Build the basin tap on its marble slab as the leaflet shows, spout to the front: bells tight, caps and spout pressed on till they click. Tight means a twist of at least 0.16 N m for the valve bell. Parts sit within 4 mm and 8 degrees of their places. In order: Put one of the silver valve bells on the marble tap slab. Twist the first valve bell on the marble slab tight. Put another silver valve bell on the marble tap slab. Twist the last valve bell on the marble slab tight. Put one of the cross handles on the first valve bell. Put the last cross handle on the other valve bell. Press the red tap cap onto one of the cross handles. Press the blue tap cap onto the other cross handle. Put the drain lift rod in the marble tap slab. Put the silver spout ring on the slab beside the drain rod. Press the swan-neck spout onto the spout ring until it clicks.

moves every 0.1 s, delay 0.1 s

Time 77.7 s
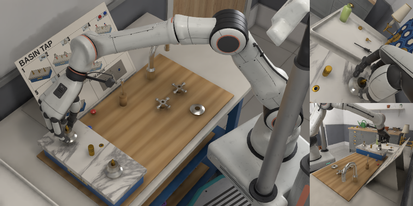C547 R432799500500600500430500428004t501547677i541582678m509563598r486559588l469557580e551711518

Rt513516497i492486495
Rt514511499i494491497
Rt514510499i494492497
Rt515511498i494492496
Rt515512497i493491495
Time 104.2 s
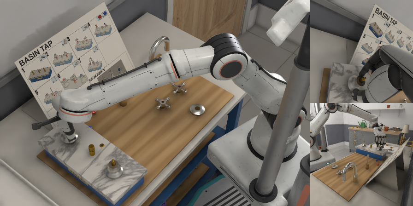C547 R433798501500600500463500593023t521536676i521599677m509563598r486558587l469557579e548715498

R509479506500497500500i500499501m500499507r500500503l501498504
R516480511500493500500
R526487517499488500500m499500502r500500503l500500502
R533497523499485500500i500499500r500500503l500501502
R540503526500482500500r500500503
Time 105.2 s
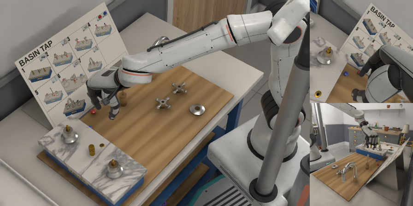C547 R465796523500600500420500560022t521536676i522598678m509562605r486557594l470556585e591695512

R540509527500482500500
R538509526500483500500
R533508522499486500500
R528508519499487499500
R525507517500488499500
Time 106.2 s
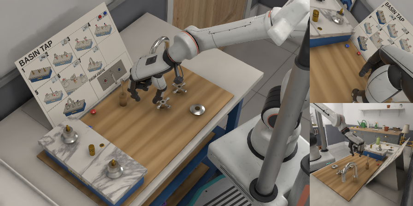C547 R496805544500600500401500514022t521536676i522598678m509562605r486557594l470556585e615695508

R524509516499489500500
R524509516500488499500
R523510516500488499500
R520513514500490499500
R514515509500494500500
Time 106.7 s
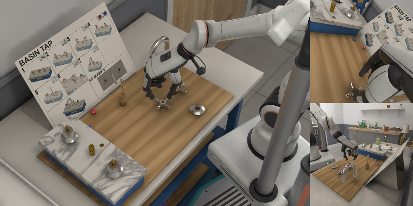C547 R508811552500600500400500493022t521536676i522598678m509562605r486557594l470556585e612695506

R508513505500497500500
R504507502
hold
hold
R496505502501500499500
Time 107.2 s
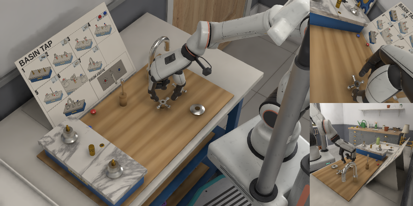C547 R510814553500600500400500490022t521536676i522598678m509562605r486557594l470556585e610695507

R493511503
R495514502
R499514501
R501513500
R501510500
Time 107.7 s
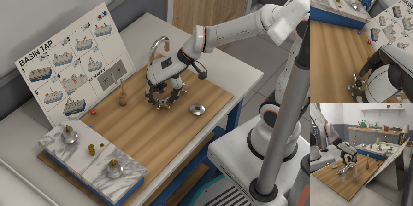C547 R508821554501600500400501490022t521536676i522598678m509562605r486557594l470556585e604694512

R501505500
hold
hold
Rt500501501i500496500
Rt500503501i500494500
Rt500504500i500493499
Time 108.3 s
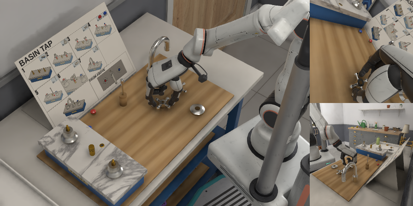C547 R508823554501600501400501490021t521536677i522596679m509562605r486557594l470556585e603694512

Rt500506500i500493500
Rt500505500i500494500
Rt500504500i500495500
Rt500505500i500493500
Rt500501499i500498499
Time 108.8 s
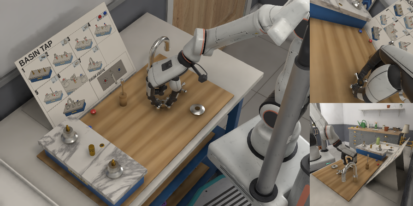C547 R508823554501600501400501490010t521543677i522587679m509562605r486557594l470556585e603694512

Rt501505498i501494498m500500499r500500499l500500499
Rt501510497i502490496m500499495r500500496l500500496
Rt501508498i501494498m500499495l501500496
Rm500500495r500500496l501501496
Rm500500495r500500496l501501496
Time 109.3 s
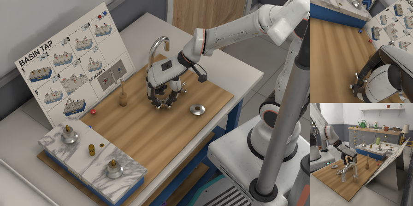C547 R508823554501600501400501490008t522544676i523585678m509562601r486557590l470556581e603694512

Rt500506499r500501496
Rm500500496r500501496l500501497
R501498500m500500496r500501496l500501497
R501491500
R500483499m500500496r499501497l500501497
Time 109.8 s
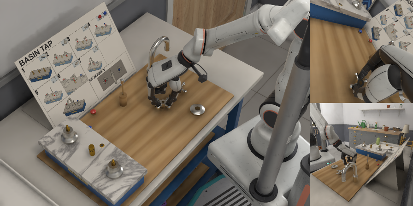C547 R508822554501600501400501490009t521544676i522586678m509562594r486558584l470558575e604695512

R497475492
R493472483m500501497r500502498
R487471470t501507498i500493498r500502499
R483475460t501509498i501492498m500501499r500502499
R480476455t501510497i501491497m500501499r499501499l500501499
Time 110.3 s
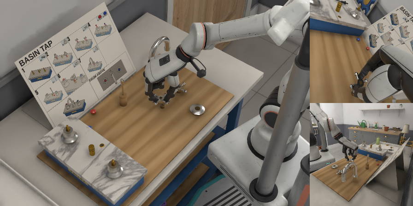C547 R504809544501600501400501491009t521544676i522586678m509563590r486560581l469559573e615696506

R480478456t502512497i502489497
R480478454t502513496i502487496r500501499
R480478453t501514496i502486496
R480479453
R480480454
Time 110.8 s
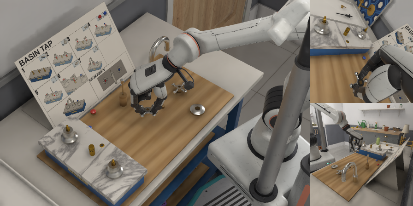C547 R493797520501600501400501491008t522545676i522586678m509564590r486561580l469560572e619696511

R480481453
R480481453
R480482453
R479483453
R479484452
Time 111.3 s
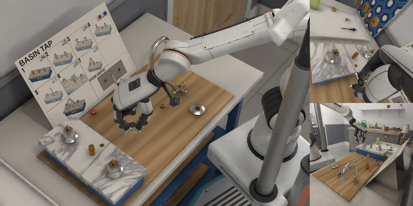C547 R481787494501600501400501491008t521545676i522586678m509564589r486561580l469560572e610695514

R480486454
R482493458
R485501465
R490508476
R495511487
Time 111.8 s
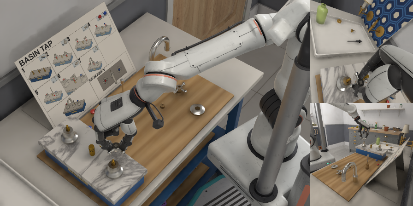C547 R471784471501600501400501491008t521545676i522586678m509564589r486561580l469560572e597695511

R498508495
hold
R501499501499500501500
hold
hold
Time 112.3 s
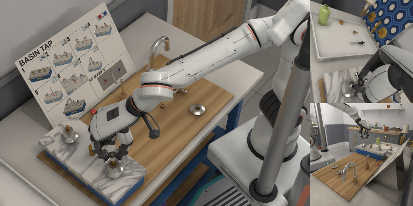C547 R470787469500600500400500490008t521545676i522586678m509564589r486561580l469560572e596695511

hold
hold
hold
R501499502
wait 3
R500501500
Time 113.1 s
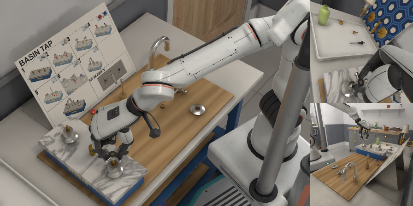C547 R470787469500600500400500490008t521545676i522586678m509564589r486561580l469560572e597695511

R500503499
R501504498
R501504499
R501504500
R501504501500501501500
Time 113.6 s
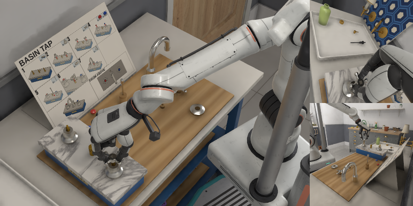C547 R470789469500600500400500490008t521545676i522586678m509564589r486561580l469560572e596695511

R501504501
R501505500500500500500
R500505500
R500505501
R501505501
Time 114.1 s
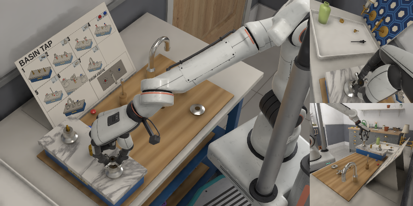C547 R470792469500600500400500491008t521545676i522585678m509564589r486561580l469560572e595695510

R501505501
R501505501
R501504501
R501504500
R501503500
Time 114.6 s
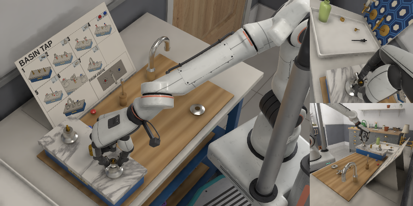C547 R470795469500600500400500491008t521545676i522585678m509564589r486561580l469560572e594695510

hold
hold
R501499501
hold
hold
hold
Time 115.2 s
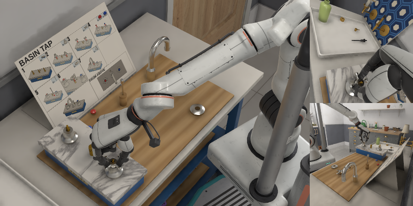C547 R470795469500600500400500491008t521545676i522585678m509564589r486561580l469560572e594695510

R501501500t501510498i502489497
R501502501500499500500t500503499i500496499
Rt500499500i500501500
Rt500499500i500501500
Rt500499500i500502500
Rt500498500i499502500
Rt500494500i499507500m500499502r500499502l500499502
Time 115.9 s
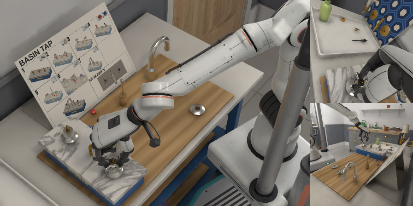C547 R470796469500600500400500490012t521543676i522588678m509564589r486561580l469560572e594695510

R501498500t500491500i499511499m500501505r500500505l500500504
R501491501t501494500m500500507r500499506l500498505
R501482502500501500500t500498500i500503500m500499505r500499504l501497508
R505475509m499498509r500496506l501498505
R510472518r500497507
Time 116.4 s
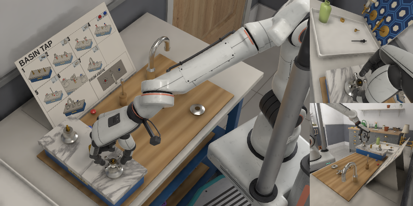C547 R471791469500600500400500491024t521535676i521599678m509563597r486560586l469556580e597695511

R517480532m500500507r500498505l501500502
R522492543r500500503l501500502
R524502547r500500502
R525507548l500499502
R526509549
